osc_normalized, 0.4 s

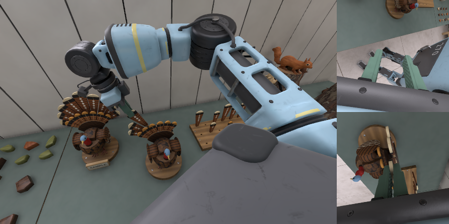R 498 -171 274, -14 -30 -94, 91 -41 0, 5. L 329 257 410, 0 -70 -71, -72 -49 48, 37. Base. Head -40 42. Camera 145 -54 584, 57 -48 -66, -64 -77 0

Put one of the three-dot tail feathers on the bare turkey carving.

[0.000, -0.007, -0.020, 0.000, 0.000, 0.000, 1.00, 0.000, 0.000, 0.000, 0.000, 0.000, 0.000, 0.32, 0.000, 0.000, 0.000, 0.000, 0.000]
